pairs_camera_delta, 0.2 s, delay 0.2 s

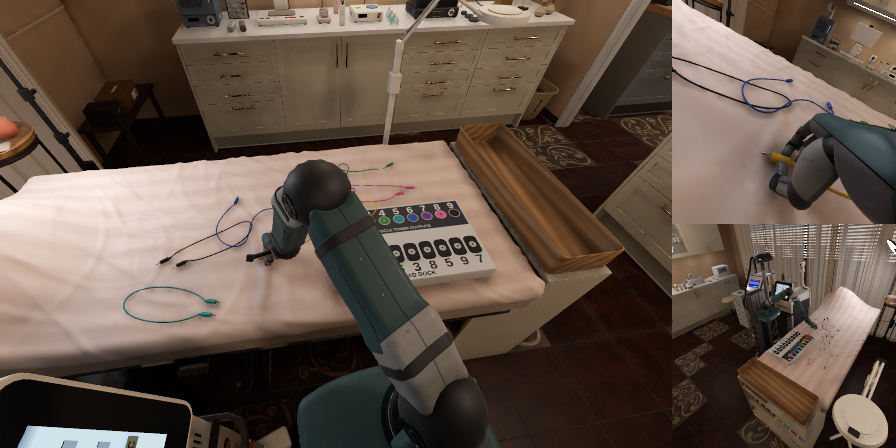R -229 112 965, -28 68 67, -24 -73 64, 1, tips 18 35 106, 18 58 107, 7 45 64. Base. Head -12 49. Camera 798, 0 -66 -75

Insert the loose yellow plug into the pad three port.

position x=+2 y=-9 z=-10 rotation rx=+2.4 ry=-0.7 rz=-11.0 grip=-1 thumb thumb_x=+1 thumb_y=+10 thumb_z=-5 index index_x=+2 index_y=-9 index_z=-5 middle middle_x=+0 middle_y=+0 middle_z=-1 | base forward=+0 left=+0 turn_left=+0.0
